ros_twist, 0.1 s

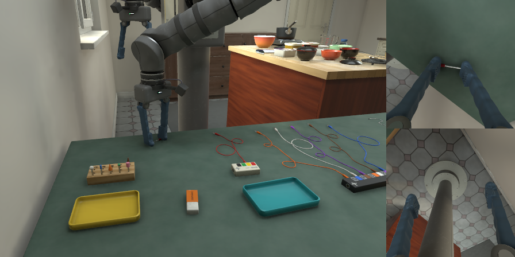R 290 178 211, 0 0 -100, 78 -62 0, 124. L 313 456 15, 0 0 -100, 88 47 0, 37. Camera 486 1138 336, -36 -85 -39, -92 39 1

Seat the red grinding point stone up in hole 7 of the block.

right_twist: {linear: {x: 0.000, y: 0.000, z: 0.000}, angular: {x: 0.00, y: 0.00, z: 0.00}}
right_gripper: {position: 0.124}
left_twist: {linear: {x: 0.012, y: 0.019, z: 0.092}, angular: {x: 0.02, y: 0.00, z: -0.03}}
left_gripper: {position: 0.033}
